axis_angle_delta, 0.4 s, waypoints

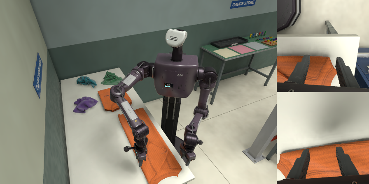R 553 -164 892, 6 -7 -100, -85 -52 -1, 47. L 476 129 878, 3 -3 -100, 86 51 1, 47. Base. Camera 1155 3 1921, -78 -20 -60, -23 97 -3

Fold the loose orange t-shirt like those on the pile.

right position: 6.6 9.3 -2.8; rotation: 0.59 0.48 0.65 6.7
left position: 2.3 -3.9 -1.4; rotation: 0.27 0.29 0.92 5.5
base: 0.0 0.0 0.0
